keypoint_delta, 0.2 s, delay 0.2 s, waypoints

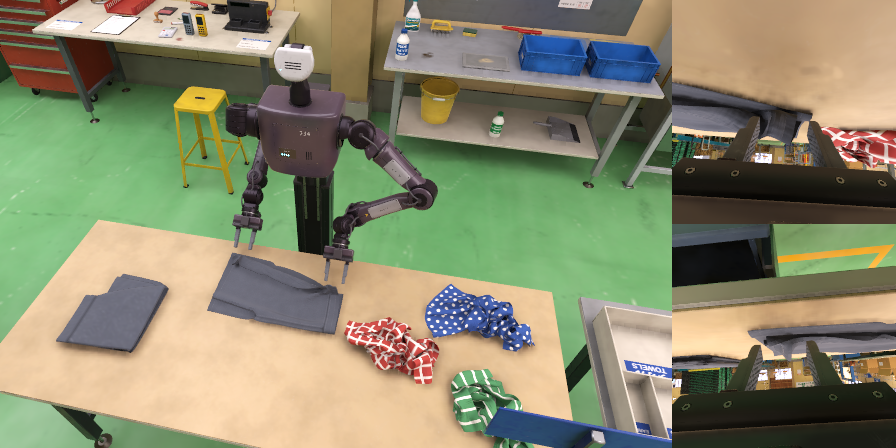R -359 1379 1210, -16 57 -81, 98 0 -20, 50. L 11 1377 1043, -15 63 -77, 98 0 -20, 55. Base. Camera 2217, 1 72 70, 100 -1 0

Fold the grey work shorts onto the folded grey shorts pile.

R422444473509547542510547543 L545430489521536533492536538 B501500500
